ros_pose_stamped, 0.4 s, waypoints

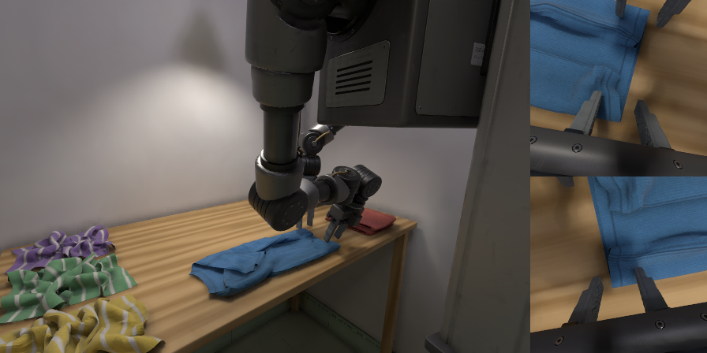R 492 -38 39, -8 5 -100, -28 96 7, 45. L 371 -68 39, 34 16 -92, 28 -96 -7, 46. Base. Camera -256 430 391, 90 -38 -21, -38 -92 2
right_pose: {position: {x: 0.4916, y: -0.0375, z: 0.0385}, orientation: {x: 0.142, y: -0.989, z: -0.029, w: 0.034}}
right_gripper: {position: 0.0445}
left_pose: {position: {x: 0.3708, y: -0.0677, z: 0.0392}, orientation: {x: -0.972, y: -0.132, z: -0.185, w: 0.059}}
left_gripper: {position: 0.0460}
base: {forward: 0.0000, left: 0.0000, turn_left: 0.000}

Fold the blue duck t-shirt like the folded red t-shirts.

right_pose: {position: {x: 0.4919, y: -0.0377, z: 0.0152}, orientation: {x: 0.142, y: -0.989, z: -0.029, w: 0.033}}
left_pose: {position: {x: 0.3717, y: -0.0679, z: 0.0167}, orientation: {x: -0.972, y: -0.131, z: -0.185, w: 0.061}}
